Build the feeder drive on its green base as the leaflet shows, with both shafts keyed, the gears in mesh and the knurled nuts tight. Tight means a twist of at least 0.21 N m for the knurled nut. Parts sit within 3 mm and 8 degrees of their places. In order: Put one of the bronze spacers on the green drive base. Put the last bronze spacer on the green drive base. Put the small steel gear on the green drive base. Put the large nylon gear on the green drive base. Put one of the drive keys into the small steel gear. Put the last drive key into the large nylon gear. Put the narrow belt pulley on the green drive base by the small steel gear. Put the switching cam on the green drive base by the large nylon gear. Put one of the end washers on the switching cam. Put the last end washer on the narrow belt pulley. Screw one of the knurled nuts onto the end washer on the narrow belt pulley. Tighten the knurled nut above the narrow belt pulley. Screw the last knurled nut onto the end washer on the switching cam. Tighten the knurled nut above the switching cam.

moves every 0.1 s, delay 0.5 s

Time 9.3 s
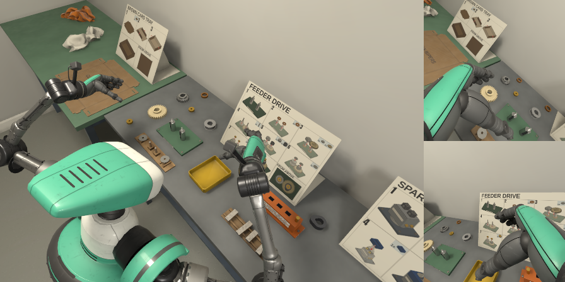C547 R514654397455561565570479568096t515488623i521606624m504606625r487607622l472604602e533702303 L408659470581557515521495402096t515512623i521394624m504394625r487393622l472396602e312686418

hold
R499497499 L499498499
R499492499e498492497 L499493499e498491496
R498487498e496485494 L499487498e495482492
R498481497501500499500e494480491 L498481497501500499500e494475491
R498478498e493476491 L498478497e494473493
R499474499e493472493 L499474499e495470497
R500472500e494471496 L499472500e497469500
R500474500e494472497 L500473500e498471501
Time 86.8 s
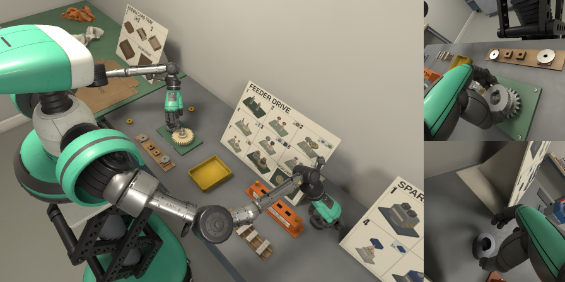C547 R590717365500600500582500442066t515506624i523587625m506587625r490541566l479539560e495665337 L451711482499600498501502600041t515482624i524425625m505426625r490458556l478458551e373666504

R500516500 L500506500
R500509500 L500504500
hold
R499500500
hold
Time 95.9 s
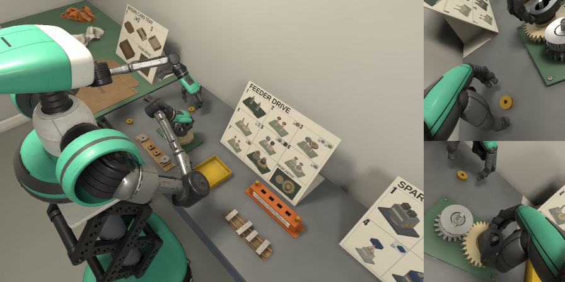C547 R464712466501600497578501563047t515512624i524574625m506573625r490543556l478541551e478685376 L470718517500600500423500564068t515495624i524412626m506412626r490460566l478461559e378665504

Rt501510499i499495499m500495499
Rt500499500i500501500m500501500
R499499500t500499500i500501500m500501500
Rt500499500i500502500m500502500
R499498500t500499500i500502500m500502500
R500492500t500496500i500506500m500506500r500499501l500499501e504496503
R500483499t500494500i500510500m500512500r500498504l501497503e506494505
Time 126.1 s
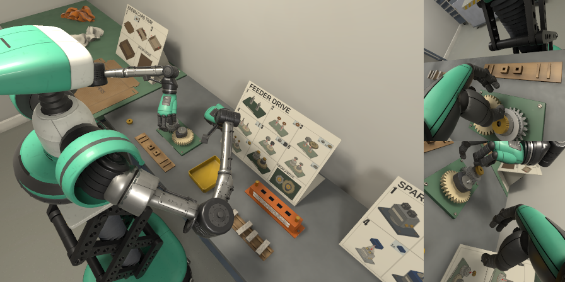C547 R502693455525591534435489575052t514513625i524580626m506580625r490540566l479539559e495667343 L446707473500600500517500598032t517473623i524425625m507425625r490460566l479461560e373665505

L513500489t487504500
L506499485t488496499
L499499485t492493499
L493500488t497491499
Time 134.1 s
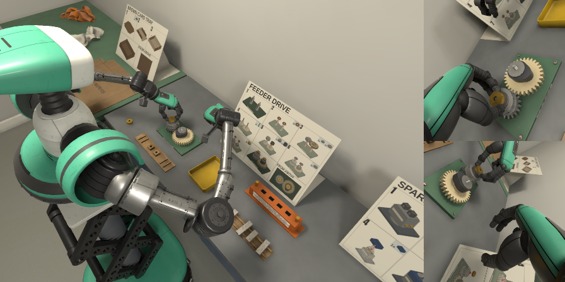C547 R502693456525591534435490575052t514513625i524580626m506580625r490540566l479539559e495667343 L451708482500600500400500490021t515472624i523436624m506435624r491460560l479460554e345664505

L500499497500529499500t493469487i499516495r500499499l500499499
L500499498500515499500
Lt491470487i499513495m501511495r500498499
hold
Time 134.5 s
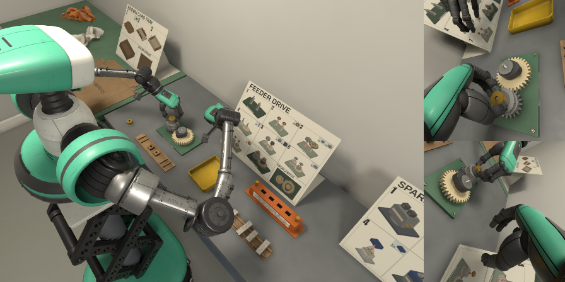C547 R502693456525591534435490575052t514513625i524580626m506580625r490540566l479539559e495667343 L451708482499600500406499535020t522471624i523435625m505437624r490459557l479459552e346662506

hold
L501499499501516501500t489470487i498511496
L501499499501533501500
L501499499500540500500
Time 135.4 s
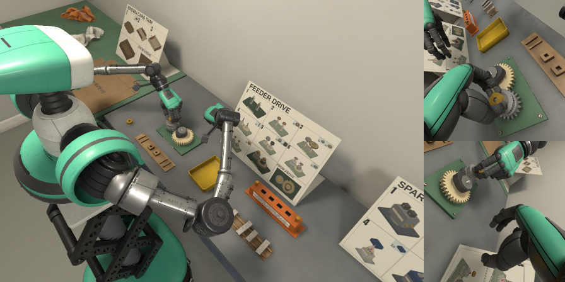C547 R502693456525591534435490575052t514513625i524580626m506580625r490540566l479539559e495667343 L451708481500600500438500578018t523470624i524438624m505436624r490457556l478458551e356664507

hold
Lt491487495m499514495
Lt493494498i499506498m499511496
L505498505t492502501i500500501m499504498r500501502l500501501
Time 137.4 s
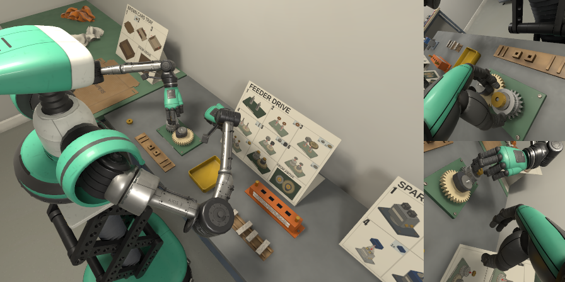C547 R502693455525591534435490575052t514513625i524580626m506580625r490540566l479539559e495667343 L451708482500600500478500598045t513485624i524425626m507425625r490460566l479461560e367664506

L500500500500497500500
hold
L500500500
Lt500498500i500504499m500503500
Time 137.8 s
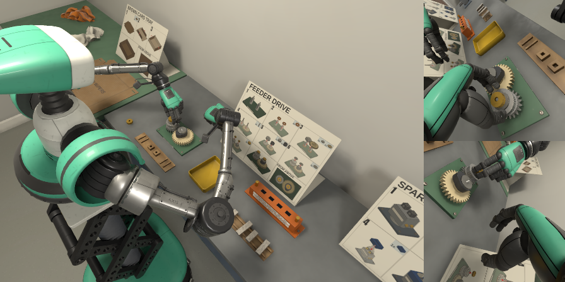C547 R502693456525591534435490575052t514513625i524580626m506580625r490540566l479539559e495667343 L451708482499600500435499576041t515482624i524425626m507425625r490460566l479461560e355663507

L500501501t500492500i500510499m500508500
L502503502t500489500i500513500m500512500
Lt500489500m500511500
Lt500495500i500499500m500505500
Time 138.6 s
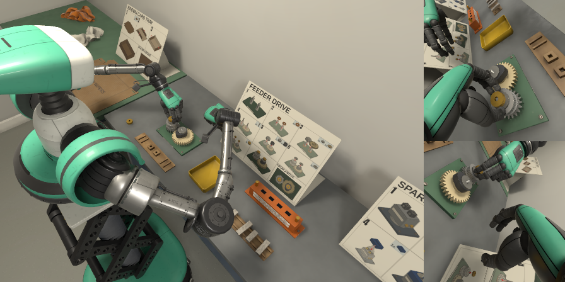C547 R502693455525591534435490575052t514513625i524580626m506580625r490540566l479539559e495667343 L451708482500600500429500570026t515475624i524434625m507432625r490460566l479461560e353663507

Li497517494r500500497
L501500500500502500500t503467486i497519493m499514494r500500497l501499498
L501500500500514500500r500500497l500500498
L501500500501528500500r500500497l500500498
L500500499501535500500l500500498
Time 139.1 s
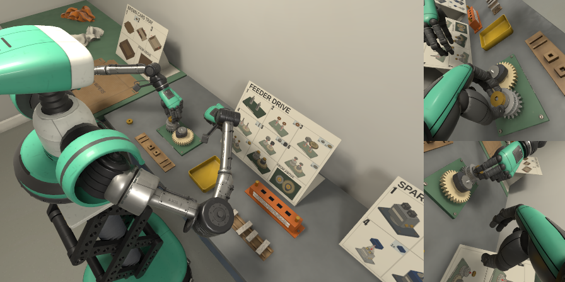C547 R502693456525591534435490575052t514513625i524580626m506580625r490540566l479539559e495667343 L451709482500600500429500570021t515473624i524436626m506437625r490460564l479461558e353663507

L500500499500534500500t499468486r500499497l500499498e529499500
L499500499500521500500t496469487i496521492m501511495l500499498
L499500499500508500500
Lt490470488m501509496r499499499l500499499
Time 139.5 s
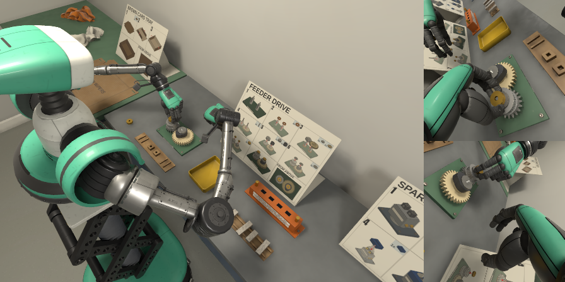C547 R502693456525591534435490575052t514513625i524580626m506580625r490540566l479539559e495667343 L451709482500600500435500576020t516472624i525436626m505437624r490460561l479460555e355664507

hold
Rt501503500i500497500m500498500 Lt497478492i498516495m501506497
Rt501505500i500495500m500495500 L498499499t497492498i499506499m500502499r501500500
Lt500501500i500499500m500499500r501501500l500501500
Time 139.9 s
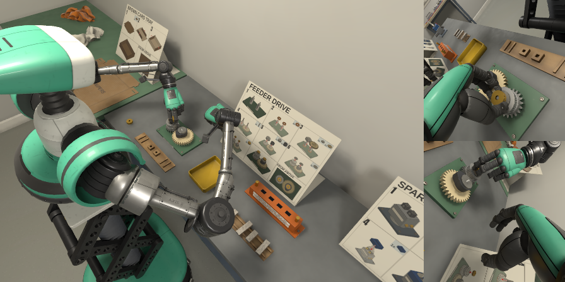C547 R503694456525591534435490575052t514513625i524580626m506580625r490540566l479539559e495667343 L452709482500600500472500596018t524471624i524435626m505440624r491459557l479459552e365664507

Rt500507499i499496499 Lt499501500i500499500
Rt500501500i500499500 Lt499501500i500498500m500498500
Lt499502500i500498500m500498500
R498500500 L499498500t498505500i500495500m500494500r500500502l501500502
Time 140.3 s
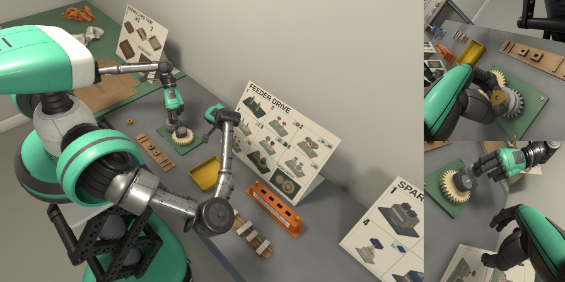C547 R502693456525591534435490575050t515514625i524579626m506580625r490540566l479539559e495667343 L452709482500600500472500596019t524472624i524435626m505440624r490458557l478458552e366664506

R492501503 L500491501t495509500i500492499m501487500r500501504l501502503
R484502507499500501500 L501483504501500499500t493507500m502487500l501501505
R472503511497500502500e501502512 L502477514503498497500t494504500m501493500r499500505l500501503
R460504515496500503500e500504519 L505475528505495494500t496501500i500499500m501499500r499500504
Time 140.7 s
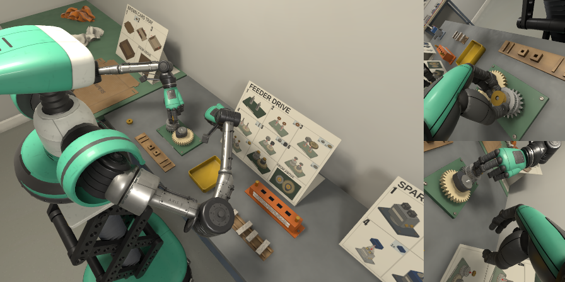C547 R502694456525591534435490575039t515520624i524574625m506575625r490540566l479539559e495667343 L452708482500600500473500596024t525474624i524432626m505437625r491459557l478459552e366664506

R451506519495500504500e498508525 L507482543507493491500r499499503l500500502
R447507521495500504500 L509490552508492488500r500500502
R446508522495500504500 L510495556509491487500r500500502
R445507521495500504500 L511494556509491487500l500500502
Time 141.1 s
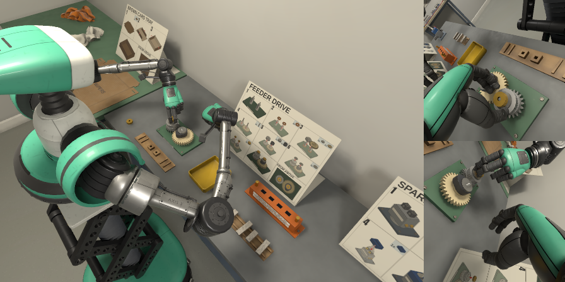C547 R499694457524591534435490575041t515519625i524575626m506575625r490540566l479539559e495668344 L451705483501600501473500596041t520482624i524425625m506425625r491460560l479461555e366663507

R445507521495500503500 L510494552508492488500t499500500
R446507521495500503500 L508495545507493489500
R446507521495500504500 L506497534506495491500
R446507521495500504500 L504498522504497494500
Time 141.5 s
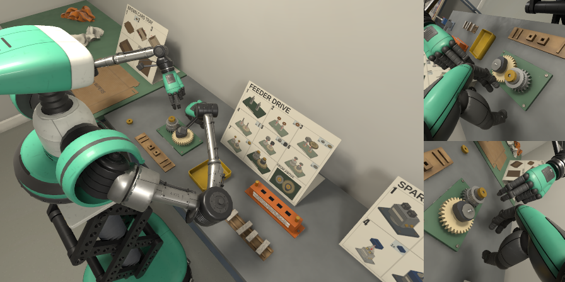C547 R480697464519594527435492576041t515519625i524575626m506575625r490540566l479539559e494671354 L455697499512599510464495593043t516483624i524424625m506424625r490460564l479461558e362659509

R446507521495500504500 L502499511502498497500
R446507521496500504500 L501499503
R446507521496500504500
R446507521495500504500
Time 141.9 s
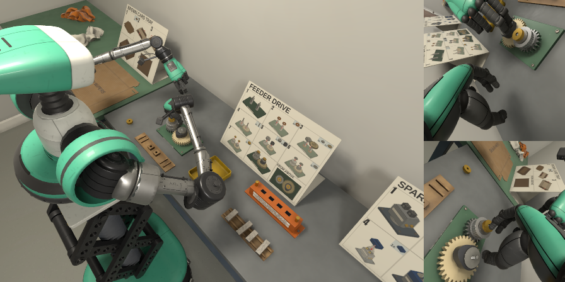C547 R456701474514597519436494577041t515519625i524575626m506575625r490540566l479539559e490675370 L460695522527593523452492587043t515483624i524424625m507424625r490460566l478461560e360657509

R445508521495500504500e471494536
R446509520496500504500e479482536
R453513518496500503500e485475532
R463519514497500503500e487476527
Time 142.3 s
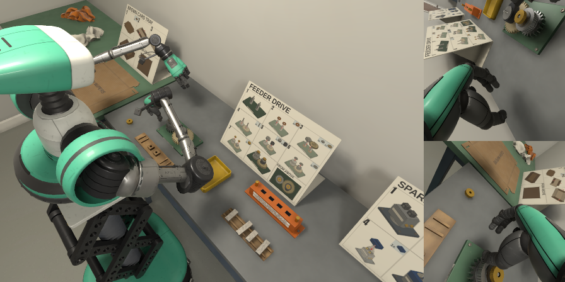C547 R433704483508599511436497577041t515519625i524575626m506575625r490540566l479539559e480678387 L461695528531591528449492586043t515483624i524424625m507424625r490460566l478461560e359658509

R479521508e493484515
R492518503500500501500e497495505
R499511501
hold
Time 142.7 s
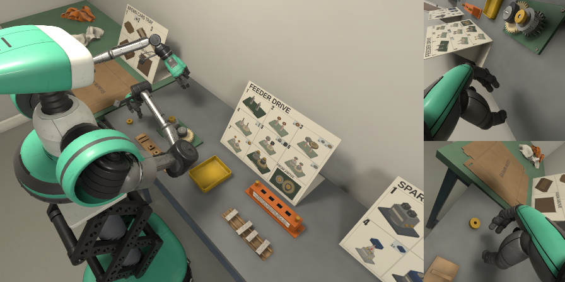C547 R409708492503600503436499577041t515519625i524575626m506575625r490540566l479539559e468675403 L461694528531591528449491586043t515483624i524424625m507424625r490460566l478461560e359658509

R501500500
hold
R500501500
R501507500
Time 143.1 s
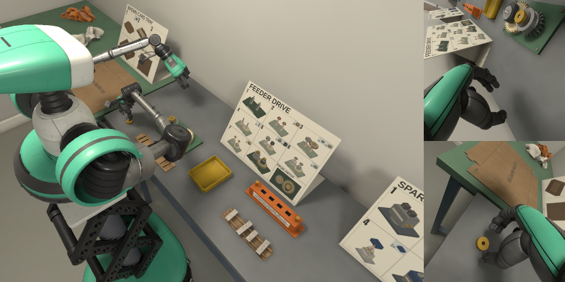C547 R399716496501600500436501577041t515519625i524575626m506575625r490540566l479539559e464668411 L461694528531591528449491586043t515483624i524424625m507424625r490460566l478461560e359657509

R501514500
R501517500
R500515500
R500509500
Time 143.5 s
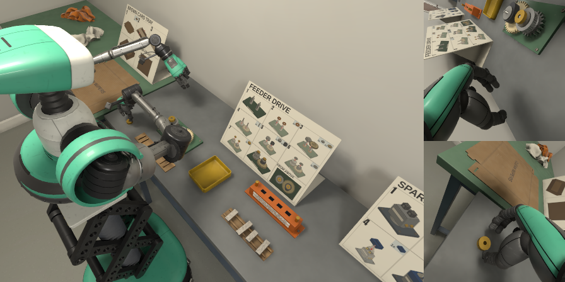C547 R399717496501600500436500577041t515519625i524575626m506575625r490540566l479539559e464668411 L461694528531591528449491586043t515483624i524424625m507424625r490460566l478461560e359657509

hold
hold
R501500500500500501500t500503500i500496500m500498500
R501501500t500505500i500494500m500495500
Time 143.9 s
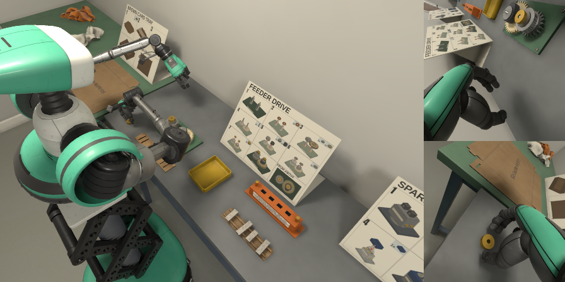C547 R399722496500600500436500577041t515519625i524575626m506575625r490540566l479539559e463670410 L461694528531591528449491586043t515483624i524424625m507424625r490460566l478461560e359657509

Rt500505500i500494500
Rt500505500i500494500m500495500
Rt500505500i500494500m500495500
Rt500505500i500494500m500495500
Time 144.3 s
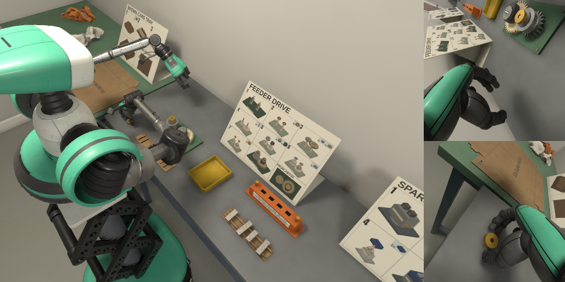C547 R399724496500600500436500577041t515519625i524574626m506575625r490540566l479539559e463671410 L461694528531591528449491586043t515483624i524424625m507424625r490460566l478461560e359657509

Rt500500499i499499499m500495500
R500500500m500495500
Rm500495500
Rt501512498i500493499m500498499r500500499l500500499
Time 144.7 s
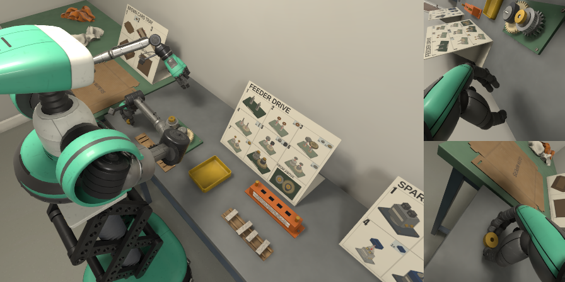C547 R399725496500600500436500577028t515525625i524567626m506569625r490540566l479539559e463671409 L461694528531591528449491586043t515483624i524424625m507424625r490460566l478461560e359657509

Rt501521495i499489498m500495497r500500497l500500497
Ri499491498
R500498500t502520494i498489496m500492496r500500497l501500497
R500496500t502520494i498488496r500500497 L500500500
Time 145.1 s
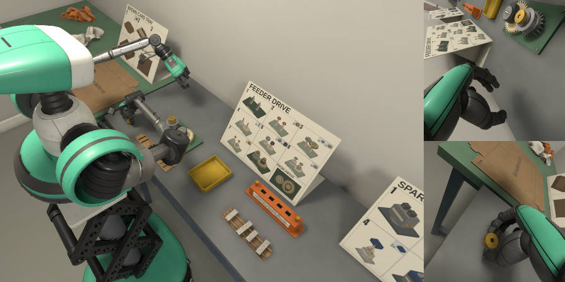C547 R399725496500600500436500577026t515524624i523565625m506563625r490540566l479539559e463671409 L461694528531591528449491586043t515483624i524424625m507424625r490460566l478461560e359657509

R500490500m499491496r500500497l500500498
R500483500t503521494r500500497l500500498
R500471499t503522493r500500497l500500498
R503463498i498488496l500501498e513478506
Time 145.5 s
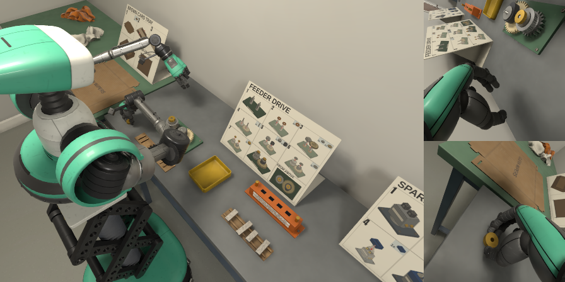C547 R399725496500600500436500577022t515527624i524564626m506564625r490540563l479539557e463671409 L461694528531591528449491586043t515483624i524424625m507424625r490460566l478461560e359657509

R516465492500499499500t503524492i498487496m500491496r499501498l500501498e524473500
R532473486500497499500t503525491i497486495m500490496e533476489
R544483481499496500500t503527491i497485495m500489496r500501499l500501499e537485478
R550492477499496501500i497484495r500502499e536494471
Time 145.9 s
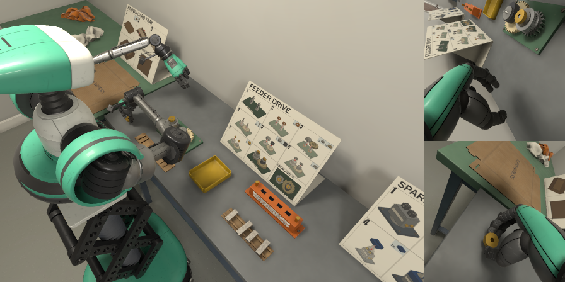C547 R399719496500600500436500577022t515527624i524564625m505563624r491540559l479540554e464670410 L461695528531591528449491586043t515483624i524424625m507424625r490460566l478461560e359658509

R553496476499496501500l500501499
R553496477499496500500m500489495
R552497476499496500500
R552498476499496500500
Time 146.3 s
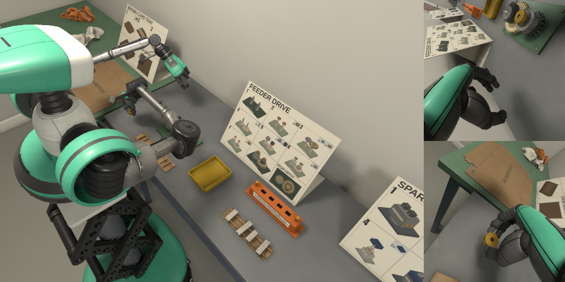C547 R408706492501600501434500575021t515528624i524564625m505563624r490540557l479541552e473661409 L461695528531591528449492586043t515483624i524424625m507424625r490460566l478461560e359657509

R553498476499496500500
R553497477499496500500
R549497479499496500500e513494471
R543498481499496500500
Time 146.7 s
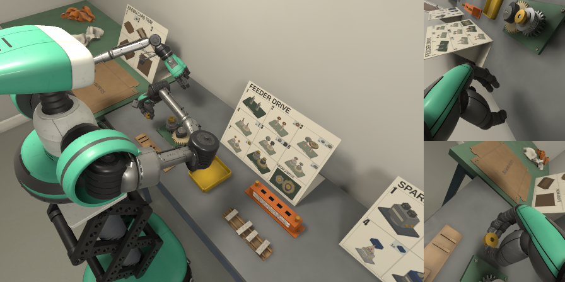C547 R430703482500600501430499572021t516528624i523564626m505563625r490542556l478542551e487659395 L461695528531591528449491586043t515483624i524424625m507424625r490460566l478461560e359658509

R532498486
R521500490499499500500
R511499495t501527491i498483494r500501499
hold
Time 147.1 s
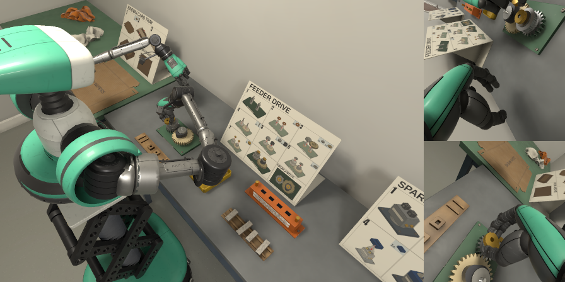C547 R452702472500600501426499568021t516528624i523564626m505563625r490542556l478542551e495659380 L461695528531591528449491586043t515483624i524424625m507424625r490460566l478461560e359658509

hold
hold
hold
R500502501498499500500
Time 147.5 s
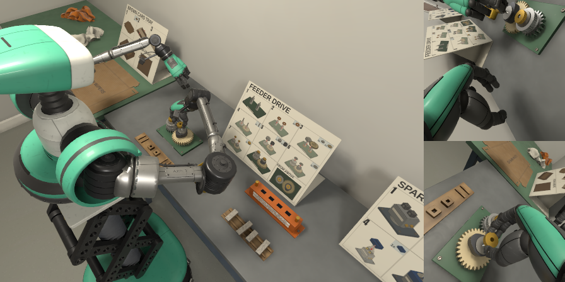C547 R464701467500600500424499565021t516528624i523564626m505563625r490542556l478542551e498657372 L461695528531591528449491586043t515483624i524424625m507424625r490460566l478461560e359657509

R500505502497499501500
R500506502
R500506500
R500506500
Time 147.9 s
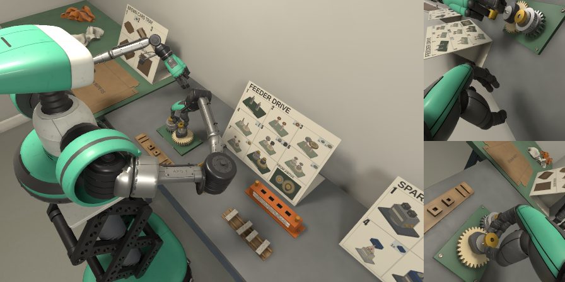C547 R464701466500600500424500565021t514527624i524564626m506563625r490543556l478542551e499657371 L461695528531591528449491586043t515483624i524424625m507424625r490460566l478461560e359657509

R500505500500501500500
R500503500500507500500t504527490m500490496
R500500500501515500500
R500500500501524500500
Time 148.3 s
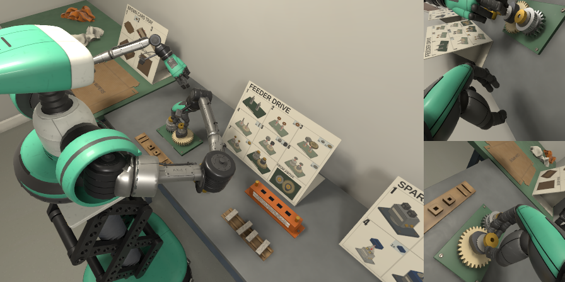C547 R464703467499600497424501565021t514527624i524564626m506563625r490543556l478542551e498657373 L461695528531591528449491586043t515483624i524424625m507424625r490460566l478461560e359657509

R500500500501532500500e505495483
R500500500500536500500
R500499500500537500500
R499499500501537501500
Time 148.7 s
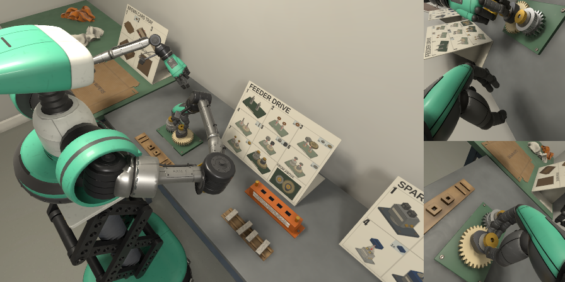C547 R464705467498600497428501570021t514527624i524563625m506563625r490543556l478542551e498658373 L461695528531591528449491586043t515483624i524424625m507424625r490460566l478461560e359657509

R499499500501535501500
R499499500500527500500
R499499501500519500500
R499499501500510500500
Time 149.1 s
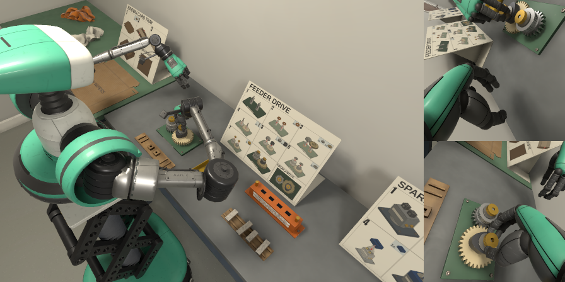C547 R465705467498600498468501595021t514527624i524563625m506563625r490543556l478542551e499657366 L461694528531591528449491586043t515483624i524424625m507424625r490460566l478461560e359657509

R499499501500504500500
hold
Rt506528490i497484494
Rt505521494i498488496m500492497
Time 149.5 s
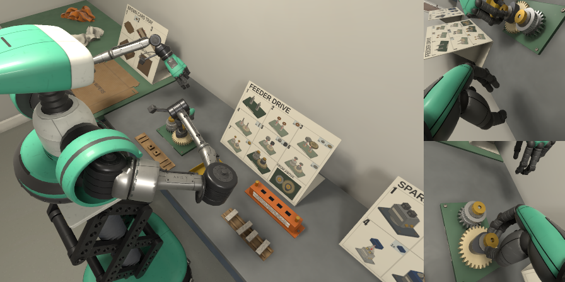C547 R465706467497600501512500599021t514527624i524563625m506563625r490543556l478542551e499660365 L461695528531591528449491586043t515483624i524424625m507424625r490460566l478461560e359657509

R500499505499500499500t501507499i499496499m500497499
R500498509499500498500t499500500i500501500m500501500
R501498512t500500499i500502500m500502500
R501499512500500498500t500503499i501504500m500504500
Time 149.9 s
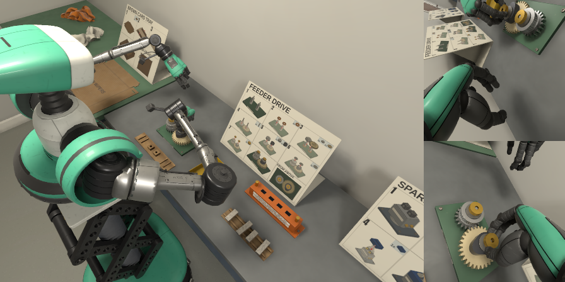C547 R465706467497600501518499598021t513527624i524563625m506563625r490543556l478542551e498661365 L461695528531591528449491586043t515483624i524424625m507424625r490460566l478461560e359657509

R497500512t501506499i500504500m500504500
R492500511t502507499i500507500m500506500r500499501l500499501e498498514
R492499513t504508499i500510500m500509501r500499502
R496499516t505512499r500499505l500499504
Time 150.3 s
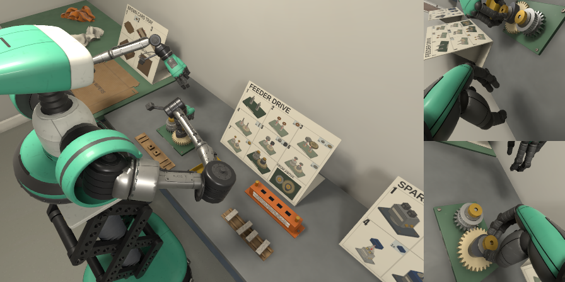C547 R465705469499600500518500598028t513519625i524562625m506563624r490543556l478542551e498661367 L461694528531591528449491586043t515483624i524424625m507424625r490460566l478461560e359657509

R502500516t502515498r500499504l501499504
R508500514t499515498m501502500r500499507l501499506
R512500509t497510499
R513500504t498501500m500501500r500499504l500499504
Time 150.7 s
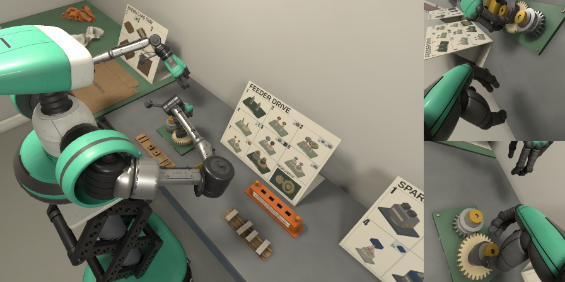C547 R463705472500600500519500598046t513508625i524569625m506569625r490542556l478541551e497661372 L461694528531591528449491586043t515483624i524424625m507424625r490460566l478461560e359657509

R512500498t498496501l500500502
R510500494t499495501l500500501
R507500490t499496501
R504500487t499494501
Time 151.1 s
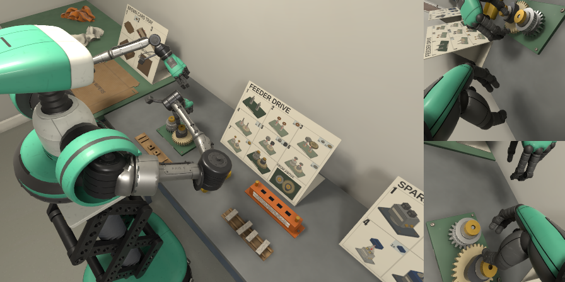C547 R464705479500600500519500598038t517523623i524575625m506575625r490541563l479540557e496660377 L461695529531591528449491586043t515483624i524424625m507424625r490460566l478461560e359658509

R499501485t499492501
R493501485t500489501
R488501488t502487502
R484501493t505486502
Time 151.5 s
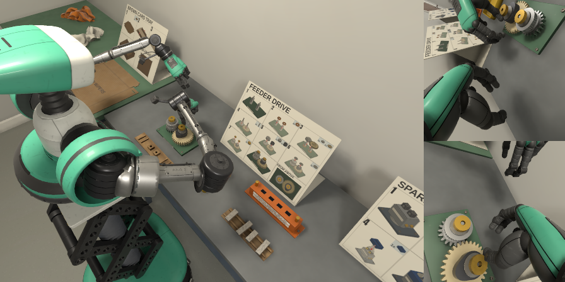C547 R469705478500600501519499598037t516524623i524575625m506575625r490540566l478539560e497660375 L461695528531591528449491586043t515483624i524424625m507424625r490460566l478461560e359658509

R481500500t509489502
R482500506t512496501 L498499500500500499500
R488500511t512503501
R494500514t508508500
